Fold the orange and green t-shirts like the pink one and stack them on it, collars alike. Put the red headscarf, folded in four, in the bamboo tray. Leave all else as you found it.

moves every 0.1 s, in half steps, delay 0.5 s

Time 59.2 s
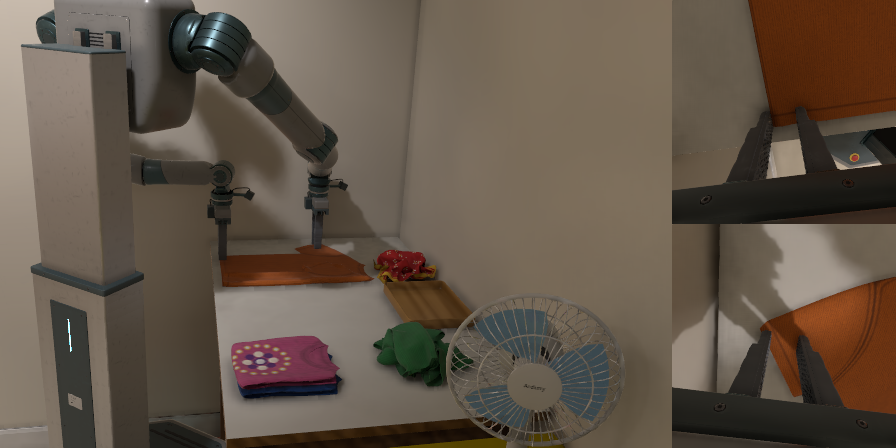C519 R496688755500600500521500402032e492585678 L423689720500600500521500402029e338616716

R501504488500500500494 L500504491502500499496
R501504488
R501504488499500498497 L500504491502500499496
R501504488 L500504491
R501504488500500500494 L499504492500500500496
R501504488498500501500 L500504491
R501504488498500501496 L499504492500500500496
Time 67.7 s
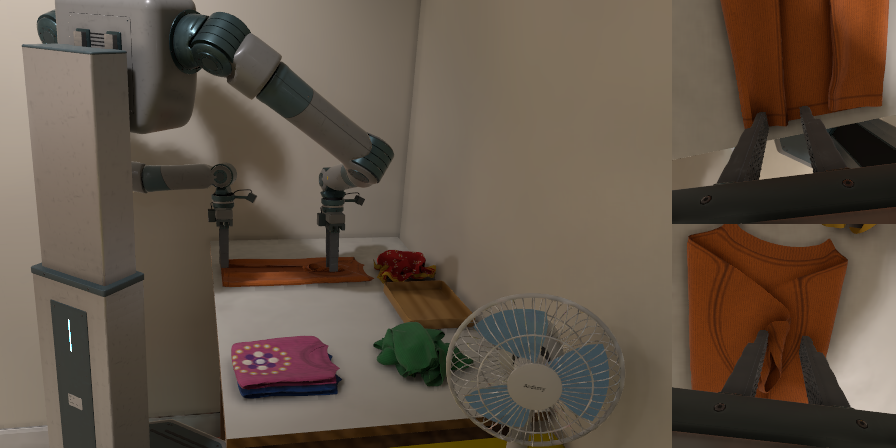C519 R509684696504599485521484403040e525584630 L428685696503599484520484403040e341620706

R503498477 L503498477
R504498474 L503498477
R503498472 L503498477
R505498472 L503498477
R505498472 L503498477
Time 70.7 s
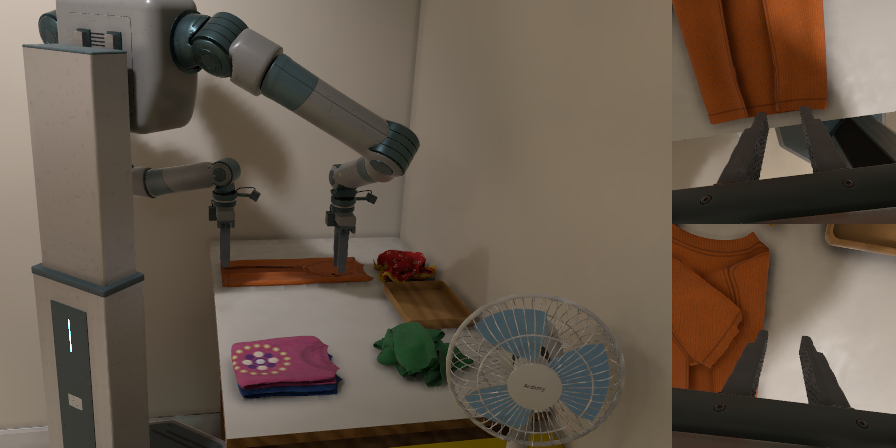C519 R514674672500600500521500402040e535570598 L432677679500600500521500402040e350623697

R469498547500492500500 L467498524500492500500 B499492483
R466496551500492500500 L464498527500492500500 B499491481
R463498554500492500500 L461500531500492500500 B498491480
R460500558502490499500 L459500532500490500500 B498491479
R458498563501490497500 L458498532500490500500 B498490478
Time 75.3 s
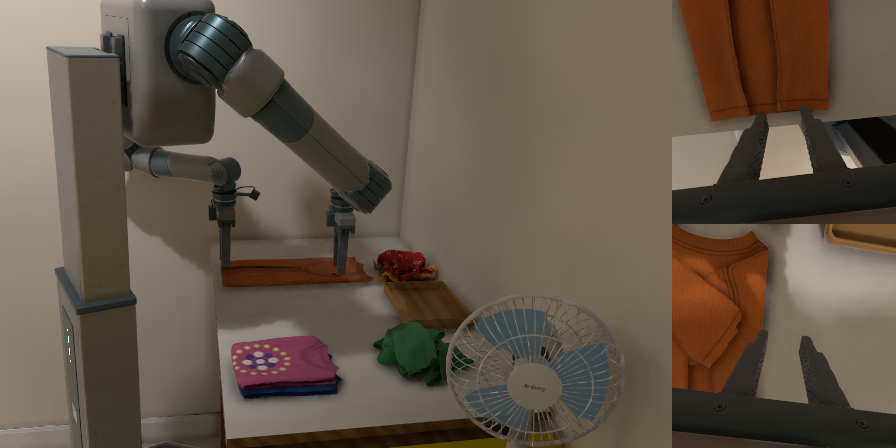C519 R513674672500600500521500402040e521590589 L431677681500600499530499405040e352605713

L497498521496458502500
L497498521497458503497
L497498523497458503500
L497500521497458503500
L497498521496458502500
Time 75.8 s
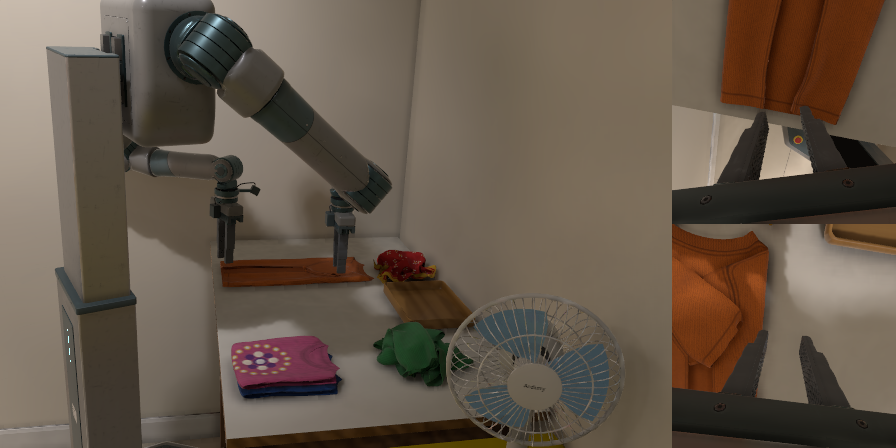C519 R513674672500600500521500402040e521590589 L431676686498600495560497420040e349606711

L497498521496458502500
L497498521495458502500
L497498521495458504500
L497498521495458504500
L498498521497458503500
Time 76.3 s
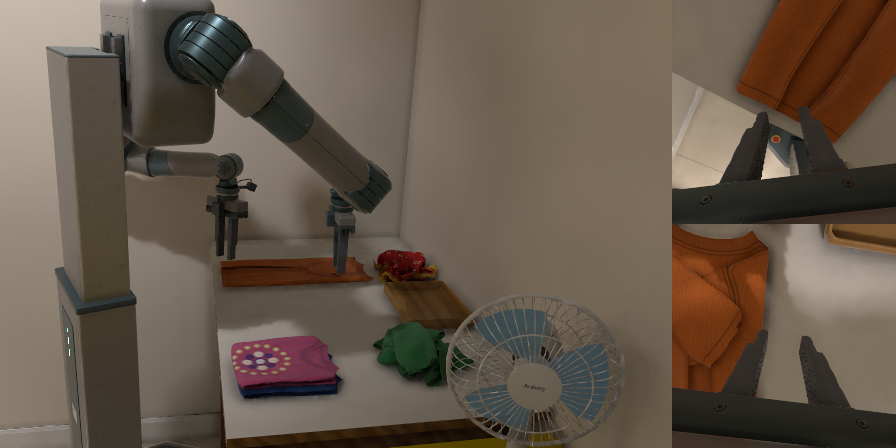C519 R513674672500600500521500402040e521590589 L430677691498600491582496443037e347606708

L497500521497458503500
L498498521496458502500
L497498521496458502500
L497498521496458502500
L497498521497458503500
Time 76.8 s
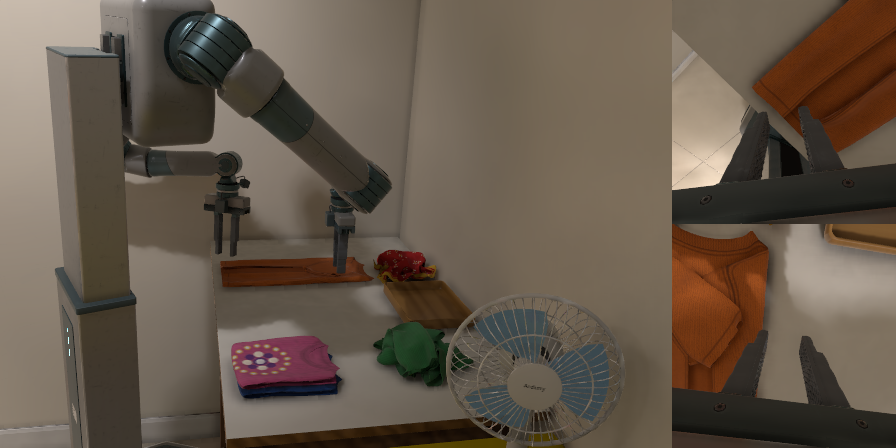C519 R513674672500600500521500402040e521590589 L429676696499599487596497472037e345607705

L498498519497460503500
L499498512497472503500
L498498505
L498498501500496500500
L499498498
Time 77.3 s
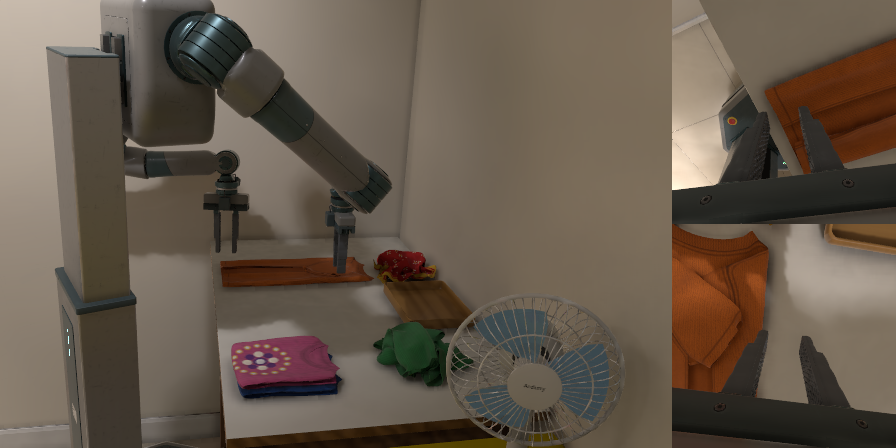C519 R513674672500600500521500402040e521590589 L429677701502599484600498504037e343609700

hold
hold
hold
L500498496
L502498495
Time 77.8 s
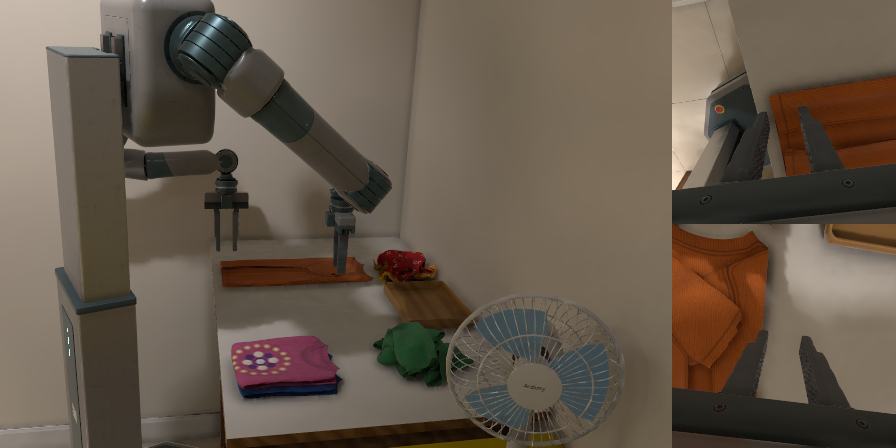C519 R513674672500600500521500402040e521590589 L429677704503598483598500520037e343610699

hold
L500498496
hold
hold
hold
R495500498501500502500
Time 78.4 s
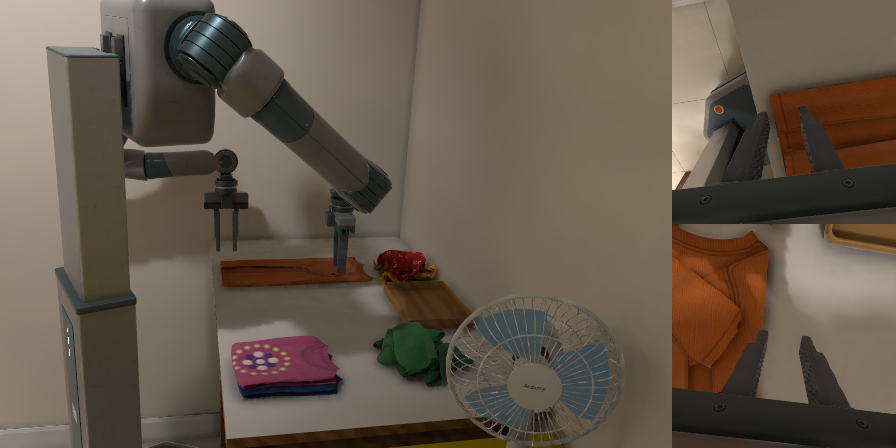C519 R513674672500600500521500402040e521590589 L429677703503598483598500520037e343610698

R485500500504502505500
R472502502507506510500e499504494
R459504506508508514500e500504491
R444504508511510519500e499506489
R432504509512514525500e498510486
R419500510514518531500e499512478
R407494514515522537500e497512475
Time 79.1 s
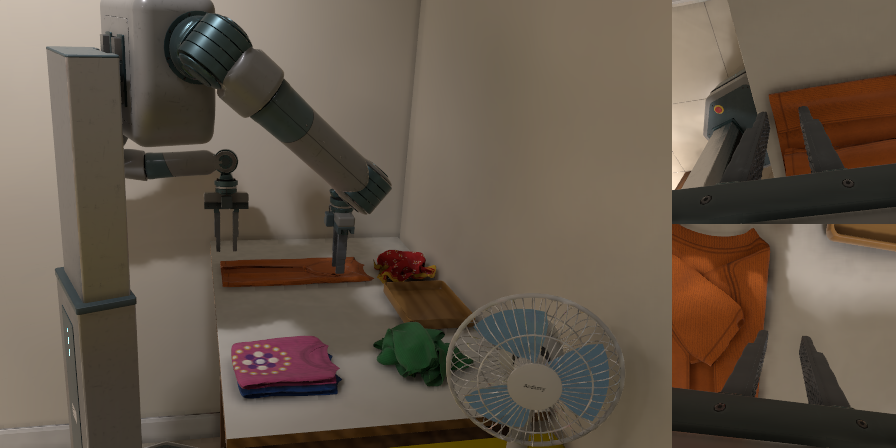C519 R511674673498600502519502402040e521590588 L429677703503598483598500520037e343610698

R395486515517526543500e498514470
R387476516518530549500e496516467
R379466518516534554500e496518462
R379452518514538560500e497518460
R377438519512544565500e496520458
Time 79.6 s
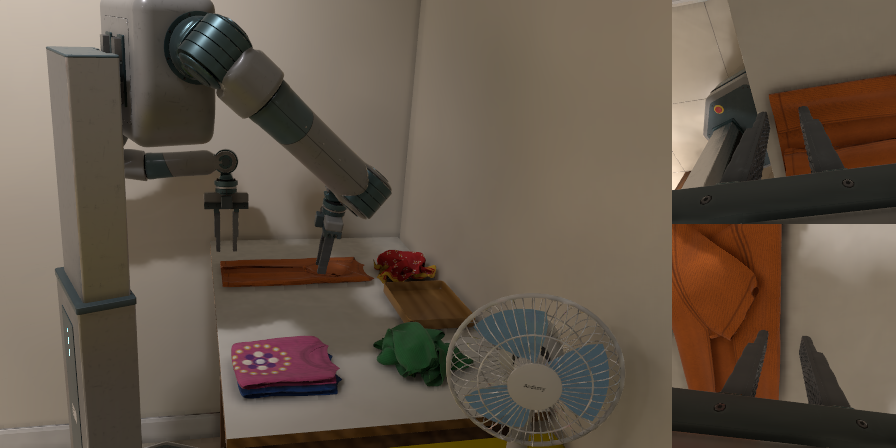C519 R496675675480597512507514401040e521592584 L429677703503598483598500520037e343610698

R383426518508548571500e494520452
R390412519504552577500e492520449
R405402519500556581500e491520447
R422394518495560586500e490522443
R444390517489562591500e488522440
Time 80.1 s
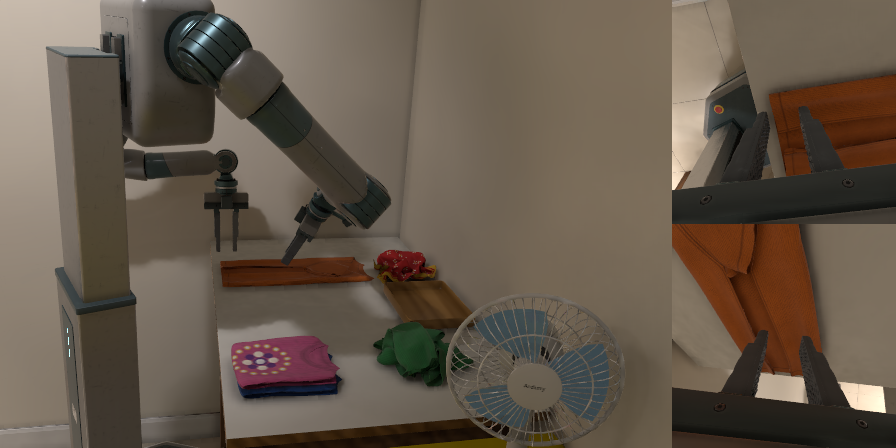C519 R470668679449580532473520406040e520596576 L429677703503598483598500520037e343610698

R465392516484564595500e485522439
R490396518479568598500e483520439
R514408522472568598500e481520443
R538420531470570597500e478520453
R559438539469570596500e476522467
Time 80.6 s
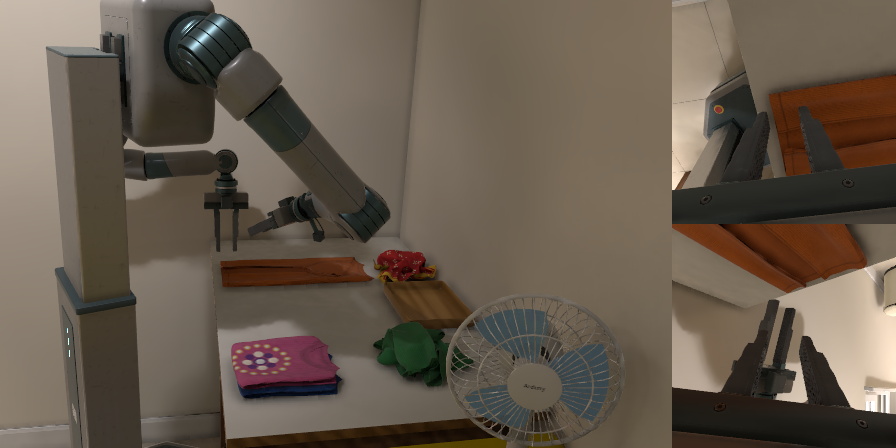C519 R450647684431543558432489427040e519600565 L429677703503598483598500520037e343610698

R577454548471570590500e474522481
R588472552469568587500e474522496
R593490550469568582500e475520507
R591512540466566579500e475518513
R586532525465566577500e477518517
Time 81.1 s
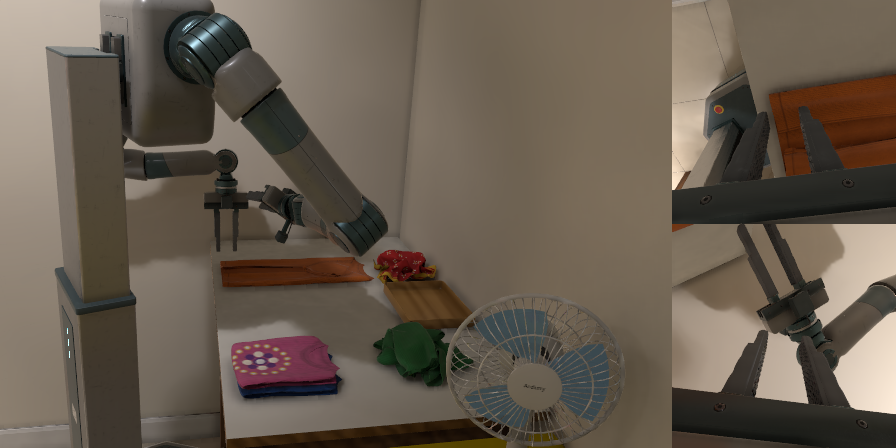C519 R453629689446514583434432468040e517602556 L429677703503598483598500520037e343610698

R577550509461564575500e478516519
R563564493458562572500e479514521
R547574478457558570500e479512523
R531582466455556566500e482512524
R514584454455552560500e483512525
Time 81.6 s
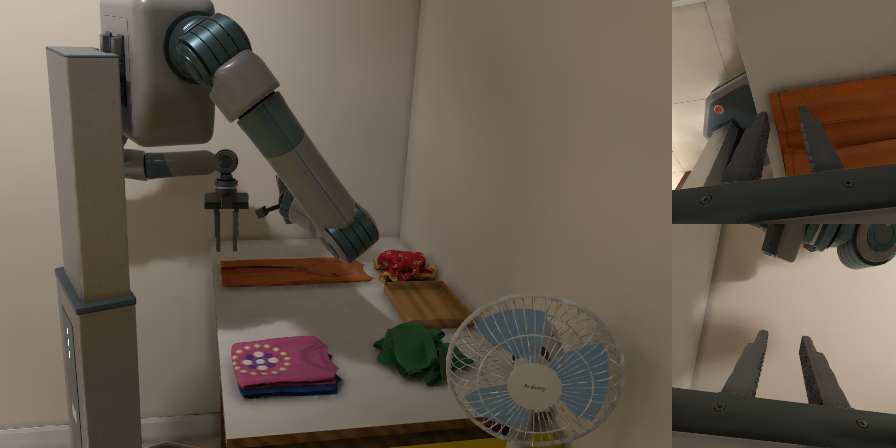C519 R474627700488517598492402516040e512606556 L429677703503598483598500520037e343610698

R498582444453550556500e483510525
R487580433453546550500e485508525
R475574426453542546500e485506525
R466566421453538541500e486506522
R460556417454534539500e488506521
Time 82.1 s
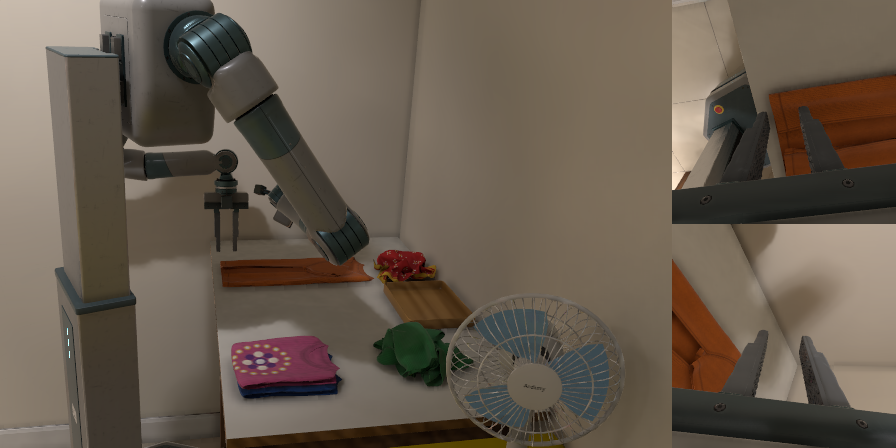C519 R484642697512545589547419535040e509608559 L429677703503598483598500520037e343610698

R456546417454530534500e488506521
R453536416457526531500e489506520
R454528418459522525500e489504518
R456520423462520522500e490504518
R459512429464516518500e490502518
